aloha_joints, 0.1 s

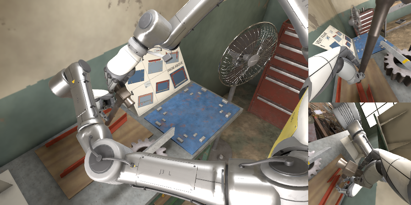R joints 140 24 -136 100 52 8 60, 628 158 364, 41 -2 -91, 6 100 0, 13, tips 15 29 134, 17 70 135, 7 49 68, -11 46 60. L joints 68 34 -40 62 103 -95 -50, 700 152 176, -26 2 -97, 6 100 0, 6, tips 16 -35 134, 17 -65 135, 7 -48 67, -11 -47 60. Torso joints 781. Base. Camera 177 543 834, 44 -58 -68, -79 -61 0
[1.180, 0.598, -0.706, 1.078, 1.792, -1.666, -0.881, 0.06, 0.016, -0.035, 0.134, 0.017, -0.065, 0.135, 0.007, -0.048, 0.067, -0.011, -0.047, 0.060, 2.445, 0.421, -2.368, 1.753, 0.911, 0.132, 1.042, 0.13, 0.015, 0.029, 0.134, 0.017, 0.070, 0.135, 0.007, 0.049, 0.068, -0.011, 0.046, 0.060, 0.781, 0.000, 0.000, 0.000]

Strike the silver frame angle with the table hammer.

[1.179, 0.603, -0.705, 1.094, 1.793, -1.665, -0.870, 0.00, 0.018, -0.074, 0.115, 0.025, -0.028, 0.114, 0.007, -0.048, 0.067, -0.011, -0.047, 0.060, 2.467, 0.349, -2.495, 1.605, 0.925, 0.293, 1.078, 0.00, 0.019, 0.069, 0.117, 0.025, 0.029, 0.114, 0.007, 0.048, 0.068, -0.011, 0.046, 0.061, 0.781, 0.000, 0.000, 0.000]
